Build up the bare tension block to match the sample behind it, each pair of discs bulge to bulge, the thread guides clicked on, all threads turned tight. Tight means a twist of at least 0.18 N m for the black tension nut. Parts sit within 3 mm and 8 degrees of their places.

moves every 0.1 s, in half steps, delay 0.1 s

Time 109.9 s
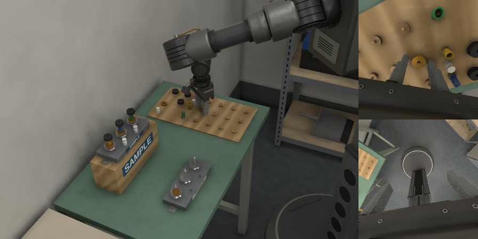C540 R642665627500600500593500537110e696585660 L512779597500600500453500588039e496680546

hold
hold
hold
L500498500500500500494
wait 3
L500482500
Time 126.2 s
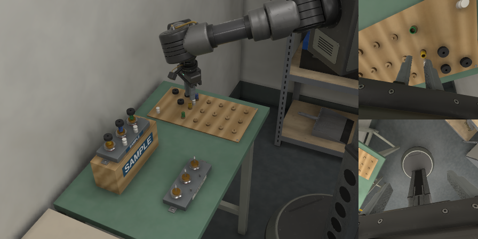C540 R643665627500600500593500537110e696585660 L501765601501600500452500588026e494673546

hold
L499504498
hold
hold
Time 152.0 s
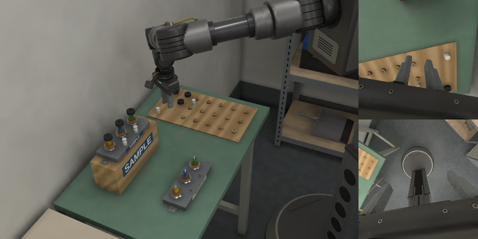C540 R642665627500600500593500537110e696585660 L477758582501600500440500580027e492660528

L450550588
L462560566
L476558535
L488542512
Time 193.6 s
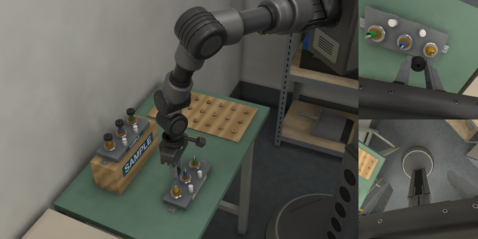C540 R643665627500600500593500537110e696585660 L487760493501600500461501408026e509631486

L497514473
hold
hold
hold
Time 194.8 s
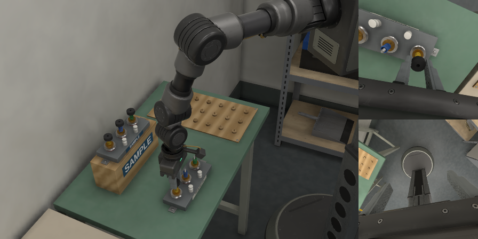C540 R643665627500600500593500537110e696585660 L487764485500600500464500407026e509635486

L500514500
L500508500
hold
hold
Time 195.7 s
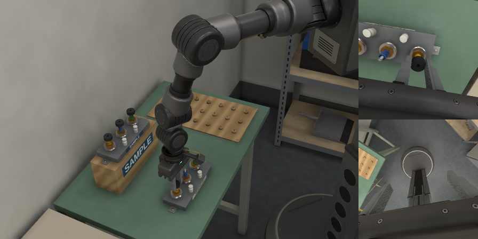C540 R643665627500600500593500537110e696585660 L487766485500600500440500420026e507637489

L500504500500614500500
L500504500500614500500
L500504500500614500500
L500504500500614500500
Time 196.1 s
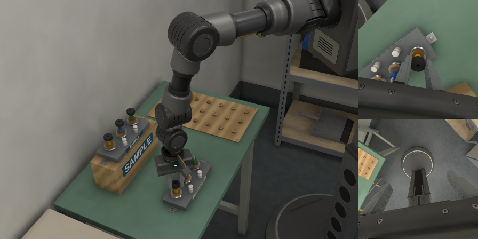C540 R643665627500600500593500537110e696585660 L486766485500600500401500485026e504636493

L500504500500614500500
L500504500500614500500
L500504500500614500500e495502509
L501504502500614500500
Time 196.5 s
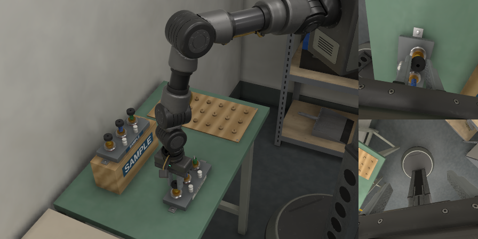C540 R643665627500600500593500537110e696585660 L486766485500600500414500551026e502636496

L501504502500614500500
L501504502500614500500
L501504502500614500500
L503504501500614500500
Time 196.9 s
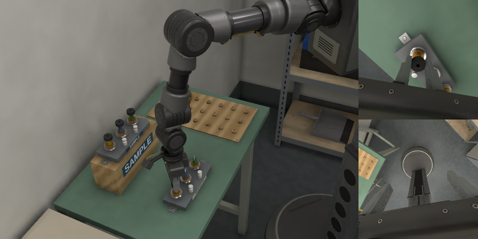C540 R643665627500600500593500537110e696585660 L486766485500600500485500599026e501636498

L503504501502616499500
L503504501502614499500
L503504501500612500500
L503504501500614500500
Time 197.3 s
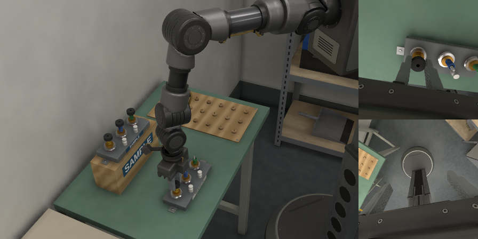C540 R643665627500600500593500537110e696585660 L486766485500600500559500581026e500637500

L503502501500614500500
L504502500500614500500e499500503
L504502498500612500500
L504502498500614500500
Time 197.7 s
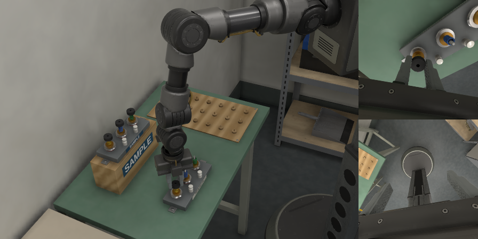C540 R643665627500600500593500537110e696585660 L486766485500600500597500526026e500637501

L504502498500614500500
L504502498500608500500
L502502499500572500500
hold
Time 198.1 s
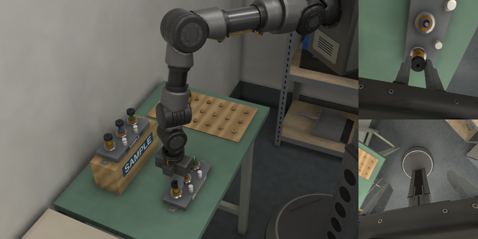C540 R643665627500600500593500537110e696585660 L486767485500600500582501443026e499637503

L502502499500506500500
hold
hold
L502502499499500498510
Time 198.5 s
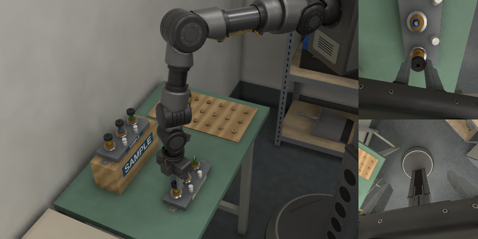C540 R643665627500600500593500537110e696585660 L487767485500600501574500433026e499637503

L502502499499500498508
hold
hold
L500500500500474500500
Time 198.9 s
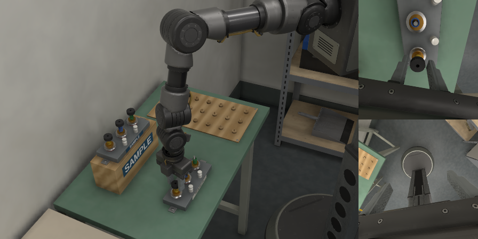C540 R642665627500600500593500537110e696585660 L487767485501600500574500433035e499638503

L502502499500430500500
L501504497500396500500
L501504497500382500500
L500500500498380501500e506496489
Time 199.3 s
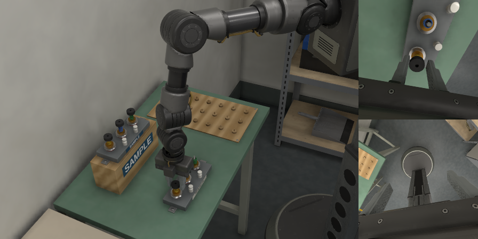C540 R643665627500600500593500537110e696585660 L487767485501600500594500467034e499638503

L501500502498378501500
L501498502500380500500
L502500499500380500500
L499498498500378500500
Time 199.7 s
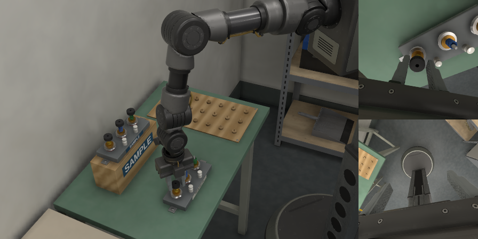C540 R643665627500600500593500537110e696585660 L487768485500600500588500548034e500638501

L500500500500380500500
L499500498500380500500
L500500500500380500500e507498486
L500498500500380500500
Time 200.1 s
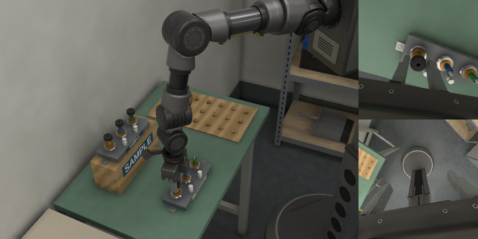C540 R642665627500600500593500537110e696585660 L487768485500600500533500594034e500638499

L501498502500380500500
L500500500499380498500
L500500500499382498500
L500500500499380498500
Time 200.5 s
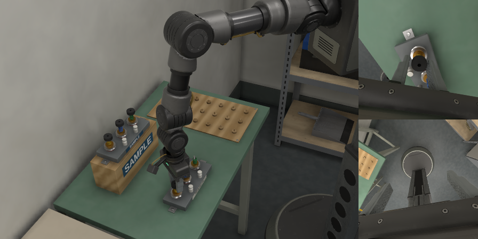C540 R643665627500600500593500537110e696585660 L487767485500600500443500582034e502637497

L501500502500380500500e510500482
L500500500500380500500
L500500500500378500500
L501498497499380498500
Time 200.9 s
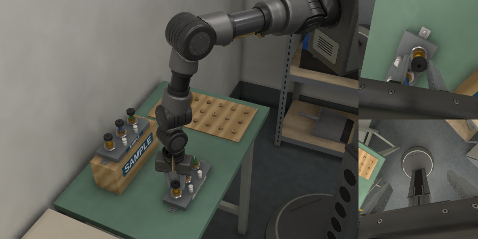C540 R642665627500600500593500537110e696585660 L487768485500600500401500513034e503637494

L500498500499382498500
L501500502500380500500
L501500502500380500500
L500500500500406500486e512504479
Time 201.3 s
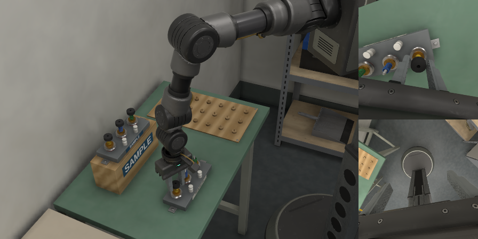C540 R643665627500600500593500537110e696585660 L487767485500600500417500444034e505637491

L499498498500450500500
hold
hold
L500500500500526500500
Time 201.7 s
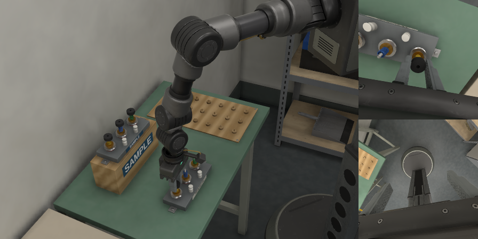C540 R643665627500600500593500537110e696585660 L487768485500600500458500409027e507637489

L500500500500570500500
L501500502500606500490
L503500501500618500500
L503500501500620500500
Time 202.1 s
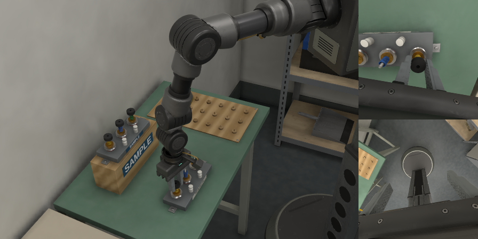C540 R643665627500600500593500537110e696585660 L487768485500600500426500433027e505637491

L503500501500620500500
L503500501500620500500
L503500503500622500500
L505500502500622500500
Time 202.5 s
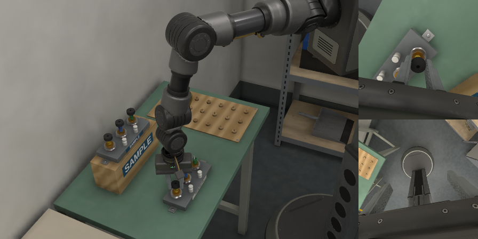C540 R642665627500600500593500537110e696585660 L486768485500600500400500509027e503637495

L505500502500620500500
L505500502500622500500
L507498501502620499500e498498505
L507498501502622499500
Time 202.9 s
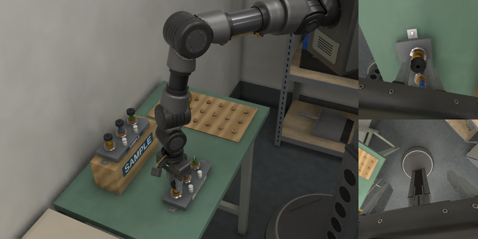C540 R642665627500600500593500537110e696585660 L486768485500600500432500574027e501637498

L507498501502620499500
L506498499502620499500
L506498499502620499500
L508498499500622500500
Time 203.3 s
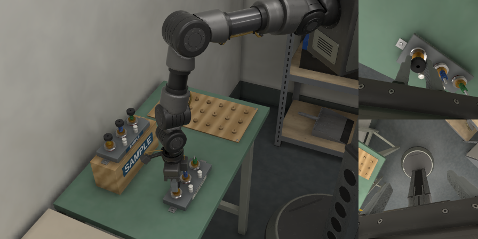C540 R642665627500600500593500537110e696585660 L486768485500600500509500600027e501637499

L508498499500622500500
L507498497500620500500
L507498497500620500500
L505498498500620500500
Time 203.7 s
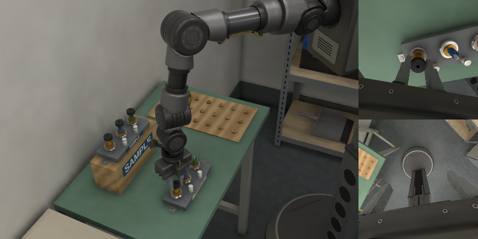C540 R642665627500600500593500537110e696585660 L486768485500600500581500559027e500638501

L505498496500622500500e499500503
L505498496500620500500
L505498496498620501500
L503498497498596501500
